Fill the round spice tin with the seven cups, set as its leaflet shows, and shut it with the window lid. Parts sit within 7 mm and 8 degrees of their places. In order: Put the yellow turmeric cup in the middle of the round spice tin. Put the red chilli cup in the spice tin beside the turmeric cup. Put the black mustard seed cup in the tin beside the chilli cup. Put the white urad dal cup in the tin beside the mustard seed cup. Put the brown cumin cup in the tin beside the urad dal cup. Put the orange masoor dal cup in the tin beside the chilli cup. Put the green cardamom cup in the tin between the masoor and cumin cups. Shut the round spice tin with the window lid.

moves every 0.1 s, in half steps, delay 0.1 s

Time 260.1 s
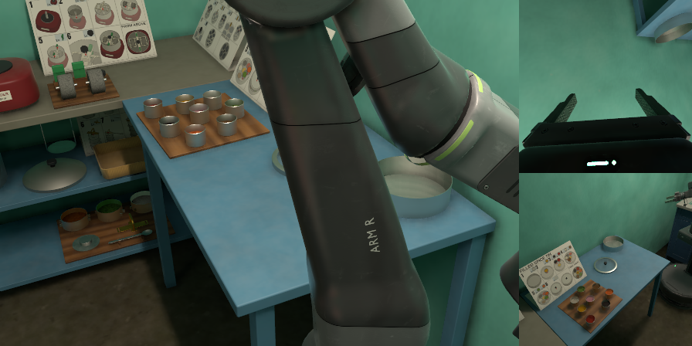C530 R596598385561539569428491568110e501501340

hold
B501501499
B502505495
B505511490
B508516484
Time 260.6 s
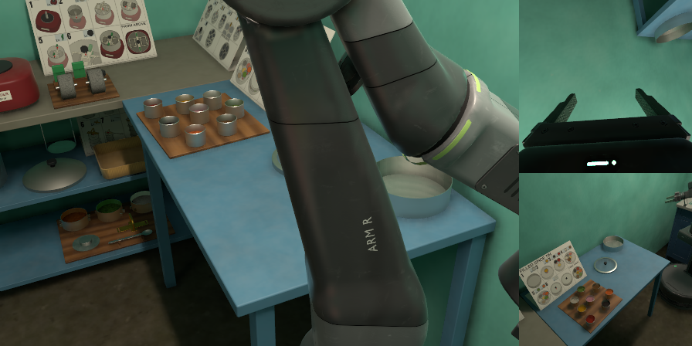C530 R595598385562539569429490570110e499501341

B511521480
B513526475
B515531470
B518535465
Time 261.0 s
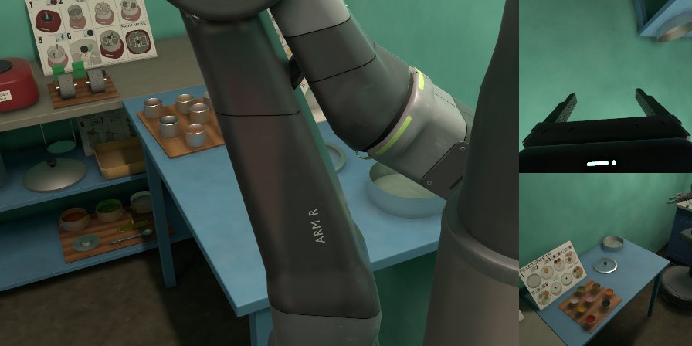C530 R587598383567539564434490575110e489501346

B520539462
R497500503 B522543458
B524547454
B527551450
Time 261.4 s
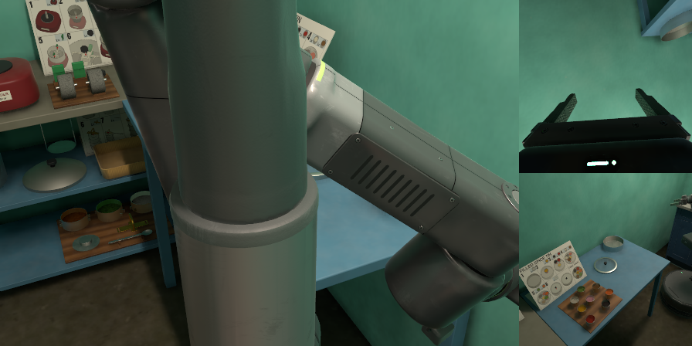C530 R573598380574539555444490582110e471501356

B529554447
B530556444
B531558442
B532561440
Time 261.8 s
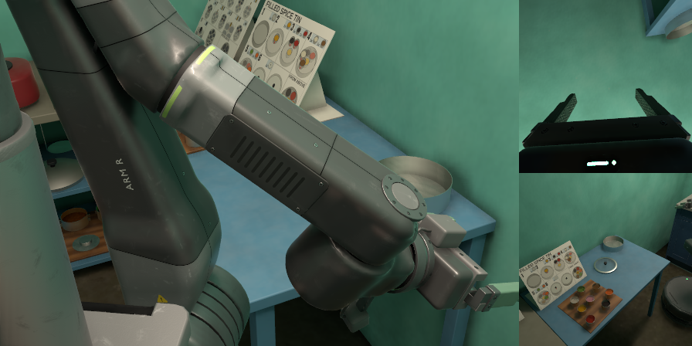C530 R555598380582539542459490591110e451501373

B534563438
B535564437
B535564436
B535564436
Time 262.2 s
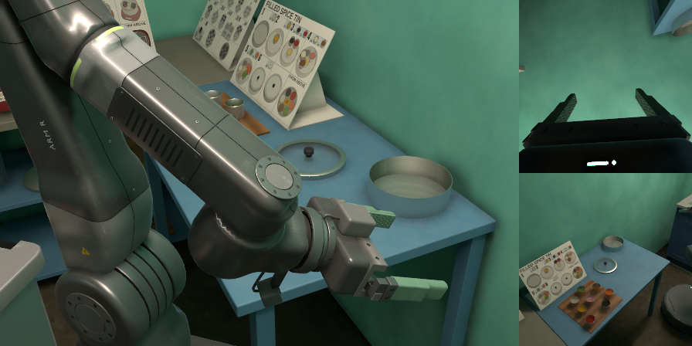C530 R535598383589539525477490597110e431501397

B535564435
B535564436
B534564437
B534563438
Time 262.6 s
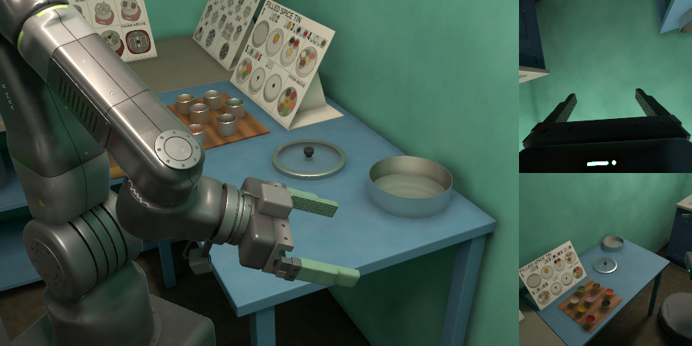C530 R515598390592539508496490599110e416501423

B533561439
B532559441
B530557444
B528554447
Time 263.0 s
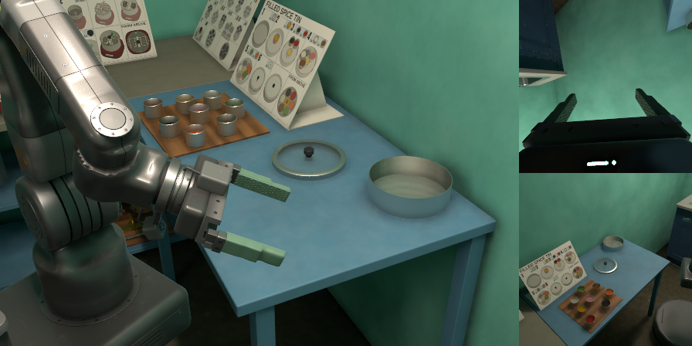C530 R499598400592539491514490599110e407501450

B527551450
R502500499 B525547453
B523544457
B520540461
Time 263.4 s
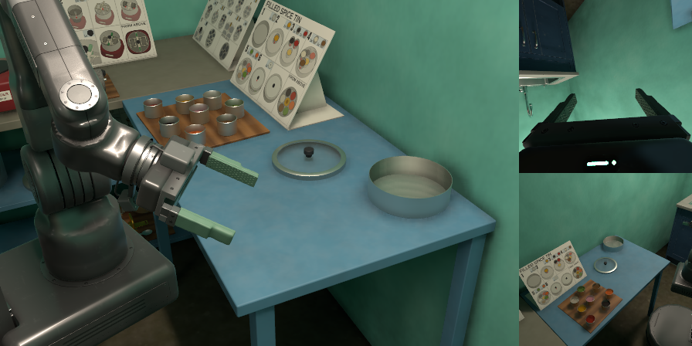C530 R487598410589539478528490596110e404501473

B518536465
B516531469
B513527474
B511522479
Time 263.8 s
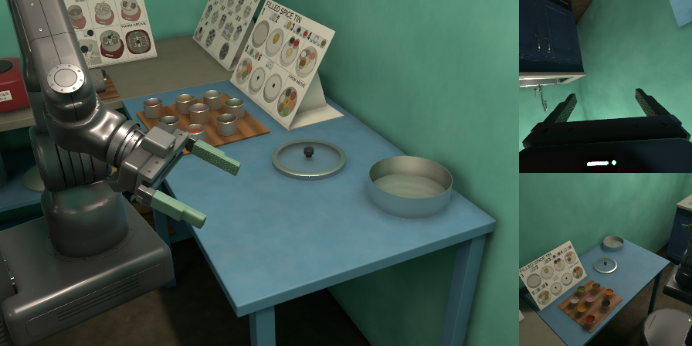C530 R481598417587539470536491593110e403501485

B508517483
B506511488
B503506494
hold
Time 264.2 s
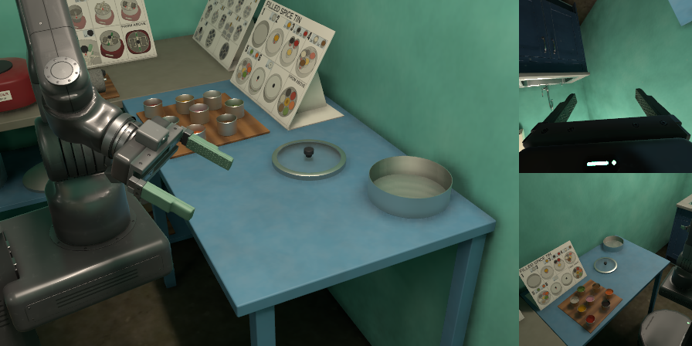C530 R478598420586539466540491591110e404501494

hold
hold
hold
hold
R501502502
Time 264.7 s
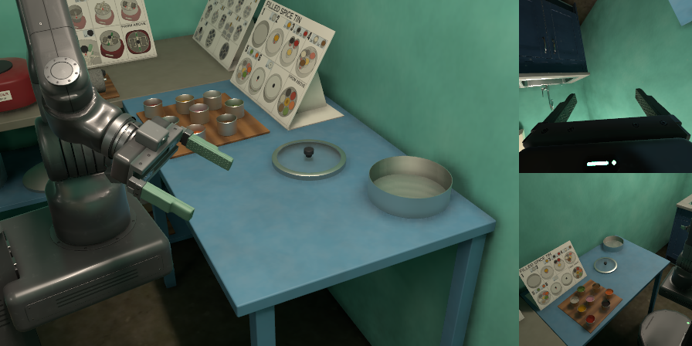C530 R478598420586539466540490591110e404501494

R501510502e500510500
R500524500e499526503
R500536500e499540503
R500546500e502542495
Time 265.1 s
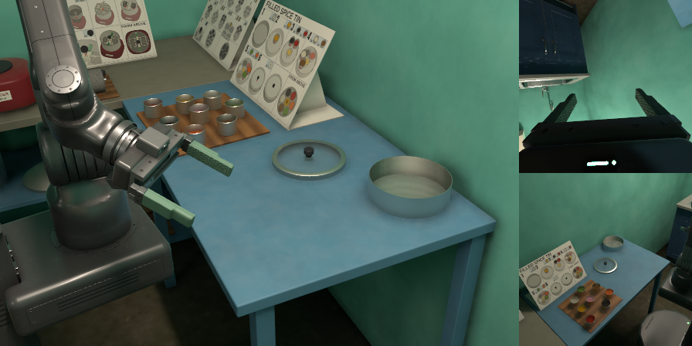C530 R478603420586539466540490591110e404506494

R501554502e510540483
R501550502e505540487
R500542500e501540497
R501540502e500540500
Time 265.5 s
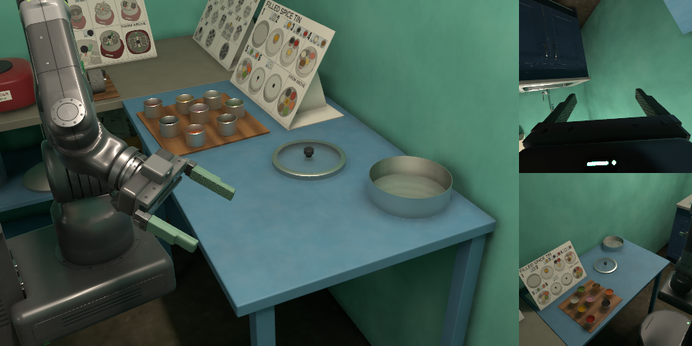C530 R478614420586539466540490591110e405515491

R501540502e500540500
R501538502e498542505
R500540500e499542503
R500540500e499542503
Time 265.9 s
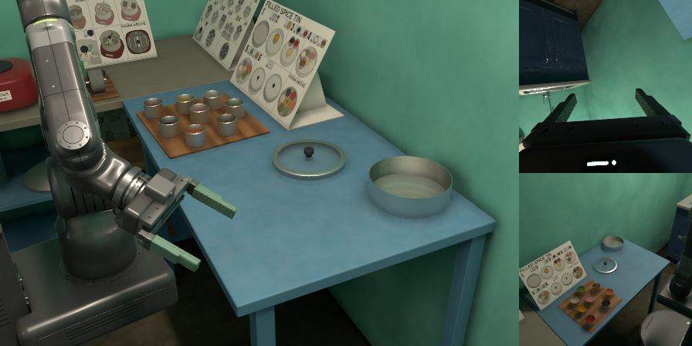C530 R478622420586539466540490591110e405524491

R500540500e500542500
R501540502e499540503
R501540502e500542500
R501538502e499542503
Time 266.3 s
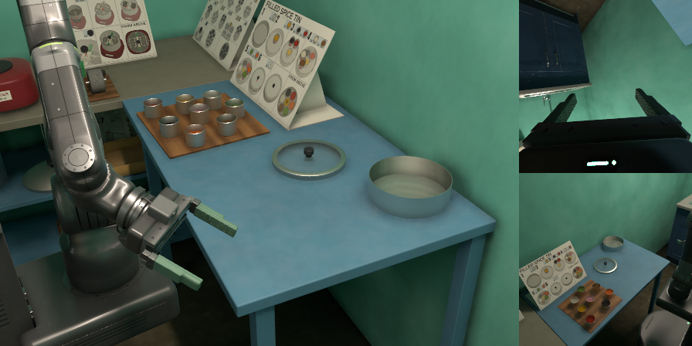C530 R478631420586539466540490591110e405533491

R500532500e494542511
R500520500e490536517
hold
hold
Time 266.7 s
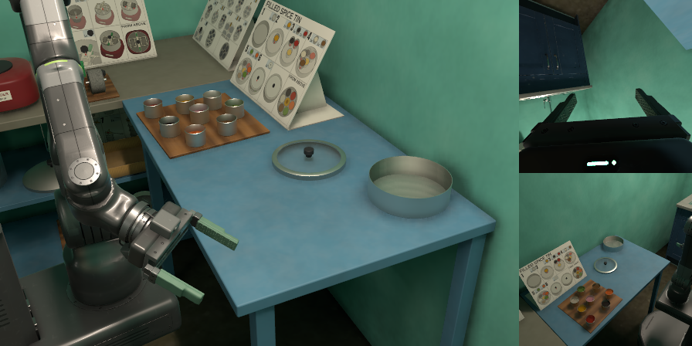C530 R478636420586539466540490591110e403540494

hold
R501502502
hold
R502500504500498500500
R501502513501494502500
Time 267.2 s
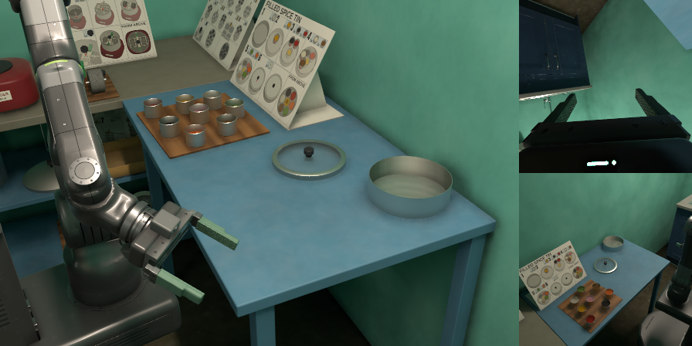C530 R478636420586539466540491591110e404539494

R502504525502486505500
R505504546503476507500
R506504559505470511500
R505506566506466513500
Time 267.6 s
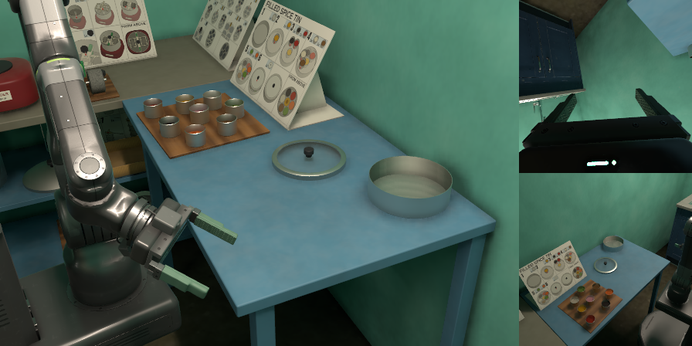C530 R478636426588542476531490595110e402540496

R505506566506464513496
R505506566503464512500
R503506566503466512500
R503506566501466513500
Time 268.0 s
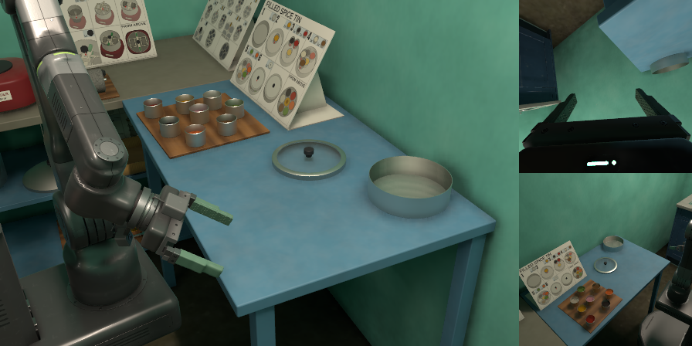C530 R479638441586551503503489599106e396541498

R503506566499464513500
R500506565499464513500
R499506564499464513500
R499506564499464513500
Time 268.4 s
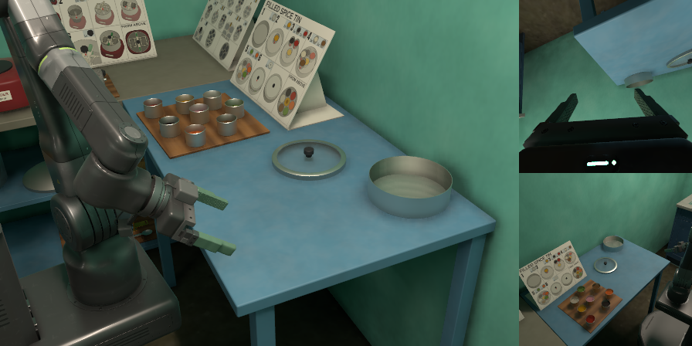C530 R479639456576560524478488597106e391541497

R498506564497464514497
R495506563497464512500
R494506561496464511500
R493504560494464511500
